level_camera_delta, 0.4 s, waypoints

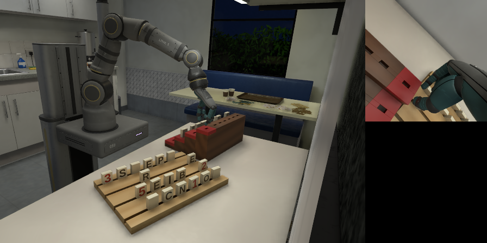R 84 265 794, -20 97 13, 70 23 -68, 10, tips 13 23 104, 13 56 105, 5 36 62. Base. Camera 1274, 1 32 95, 100 -4 0

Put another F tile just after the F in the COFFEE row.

R430533355507507489501t500501500i500500500m500500500 B500500500
